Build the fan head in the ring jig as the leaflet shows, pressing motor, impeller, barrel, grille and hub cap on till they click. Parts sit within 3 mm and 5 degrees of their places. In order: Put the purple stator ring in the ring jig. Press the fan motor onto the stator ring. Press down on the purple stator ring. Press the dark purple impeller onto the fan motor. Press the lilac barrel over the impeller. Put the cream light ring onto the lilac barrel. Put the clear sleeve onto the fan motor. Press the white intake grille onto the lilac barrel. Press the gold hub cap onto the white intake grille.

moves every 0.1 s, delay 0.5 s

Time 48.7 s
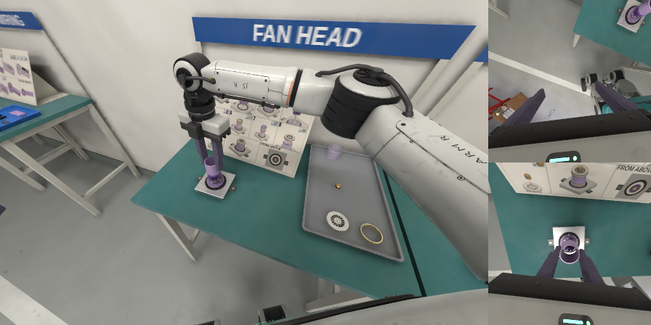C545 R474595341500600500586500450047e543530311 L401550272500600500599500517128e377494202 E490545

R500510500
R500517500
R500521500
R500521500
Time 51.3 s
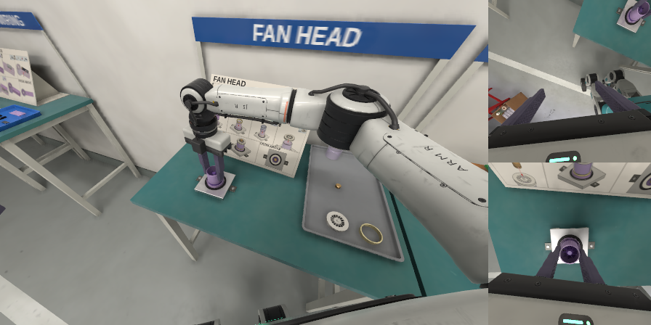C545 R474606341500600500586500450047e543535311 L401550272500600500599500517128e377494202 E490545

hold
hold
R500489500
R501478500
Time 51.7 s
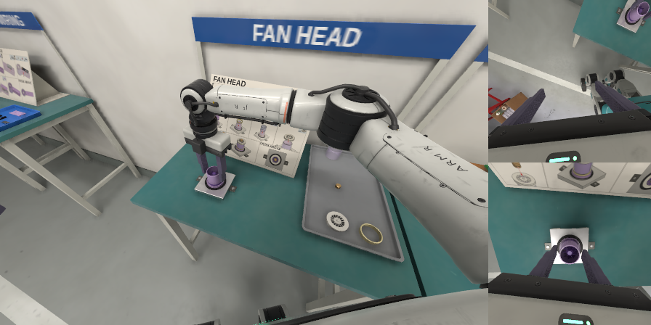C545 R474606341500600500586500450062e543536311 L401550272500600500599500517128e377494202 E490545

R503478499
R506484497
R519491492
R534497487500500500503
R544500483
R548502481
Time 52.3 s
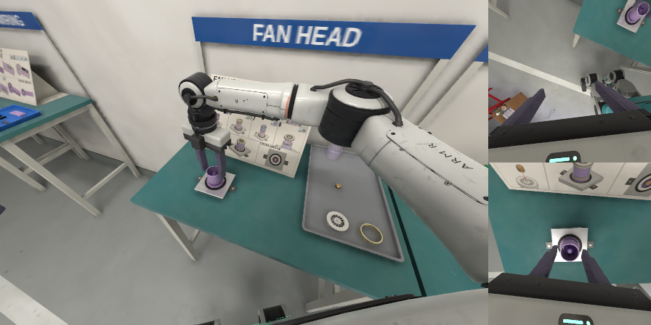C545 R474601341500600500586500450062e543533311 L401550272500600500599500517128e377494202 E490545

R549503480
R550505480
R550505480
R550506480498500499503
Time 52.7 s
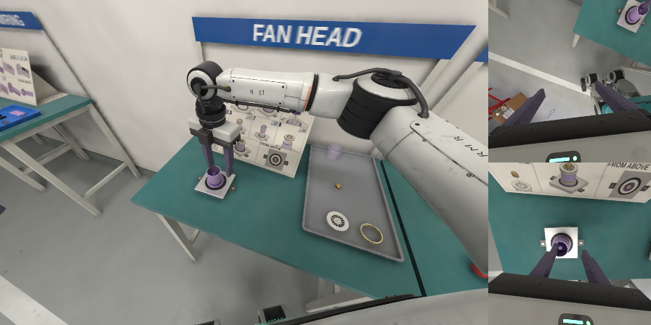C545 R483597337500600501586501450062e554531313 L401550272500600500599500517128e377494202 E490545

R550506480
R550506479499500499500e547500476
R550506479
R549507480
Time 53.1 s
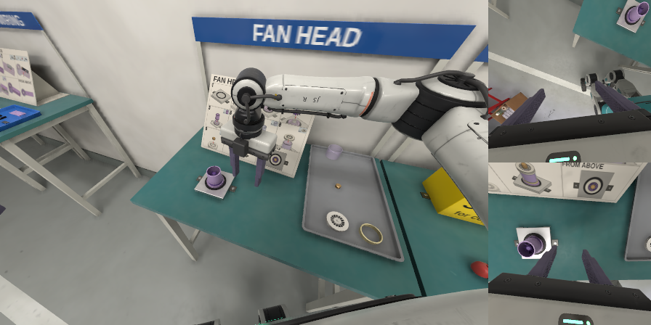C545 R504598329499600501587501450065e578531311 L401550272500600500599500517128e377494202 E490545

R549508480
R550507480
R550507480
R549508481
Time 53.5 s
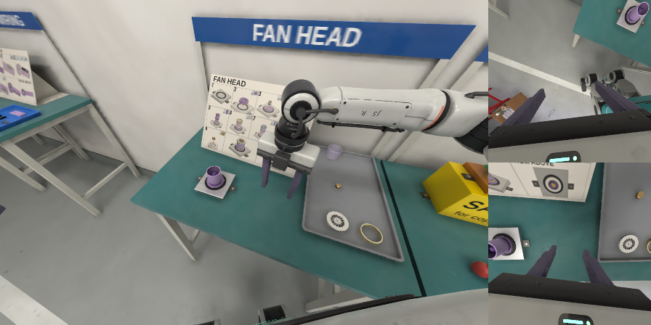C545 R526600320499600501587501450068e600532302 L401550272500600500599500517128e377494202 E490545

R549508481
R548508480
R548510480
R546511482
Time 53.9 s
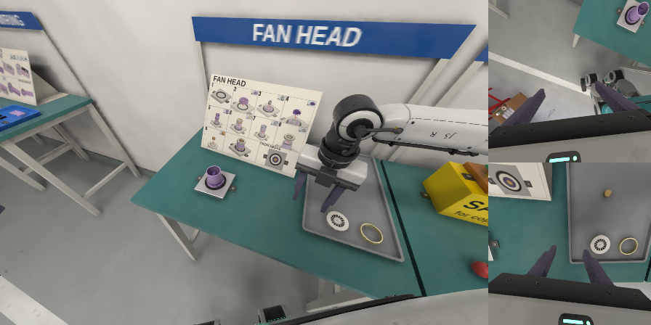C545 R548603311499600501587501450068e619535285 L401550272500600500599500517128e377494202 E490545

R536510485
R525509490
R513506495
R504503499
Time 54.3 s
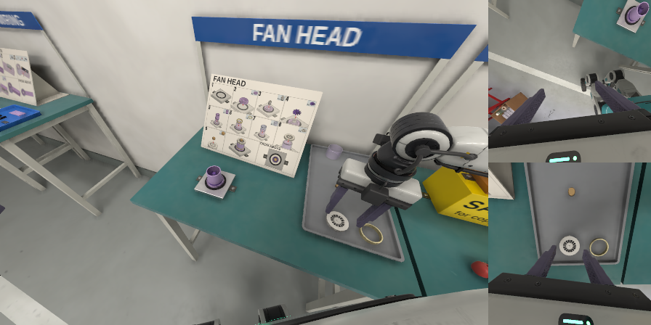C545 R570607302499600500587501450068e633537260 L401550272500600500599500517128e377494202 E490545

hold
hold
hold
R500506500
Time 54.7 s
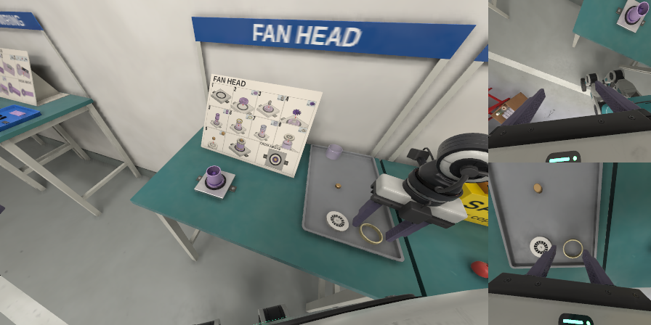C545 R586611296499600500587501450068e637537240 L401550272500600500599500517128e377494202 E490545

R500512500500500500476
R500509500
hold
hold
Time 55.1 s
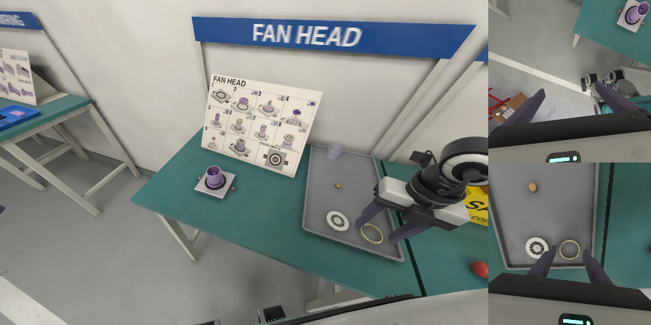C545 R587612295500600500587500450068e637537239 L401550272500600500599500517128e377494202 E490545

hold
hold
hold
hold
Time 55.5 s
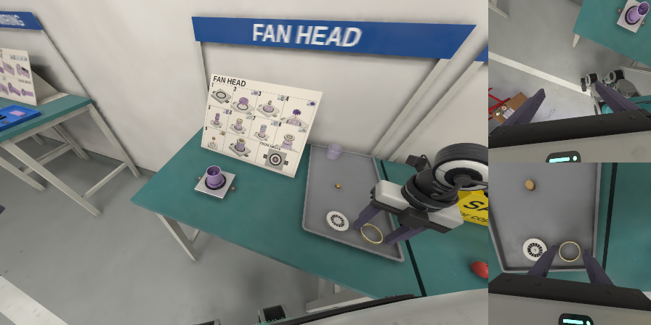C545 R587615295500600500587500450068e637537240 L401550272500600500599500517128e377494202 E490545

R499491500
R495481502
R481479508
R465482514
R456485518
R452487520e482495560 Le500499500
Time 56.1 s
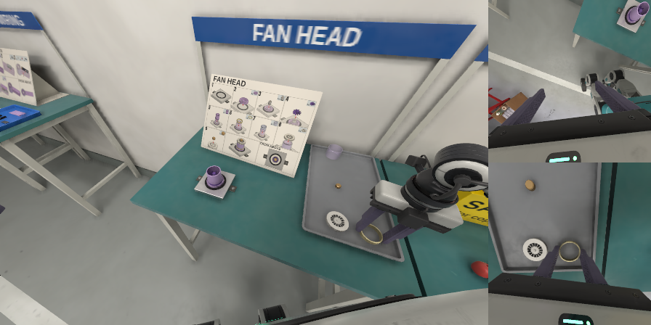C545 R587615295500600500587500450053e637537240 L401550272500600500599500517128e377494202 E490545

R450489520e476490559
R450490520e471492556
R450492520e466495552
R449493520e462495548
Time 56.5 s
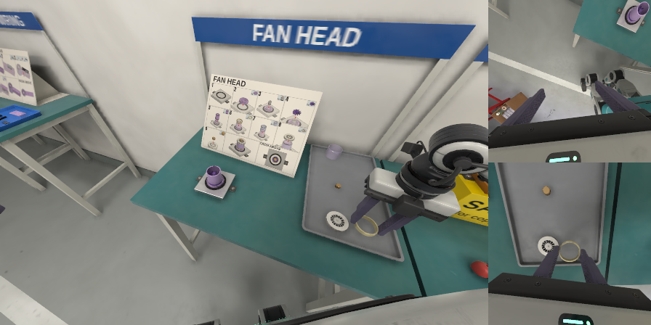C545 R579607299500600500587500450053e636537250 L401550272500600500599500517128e377494202 E490545

R449493520e458492543
R449494520
R450494520
R450494520
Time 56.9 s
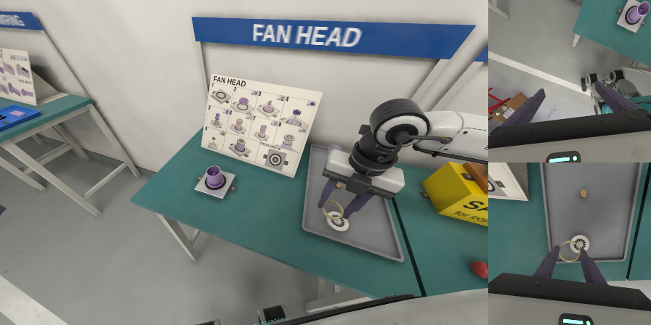C545 R557602308501600500586499450053e625535277 L401550272500600500599500517128e377494202 E490545

R449495520
R449496521
R450497521
R450497521
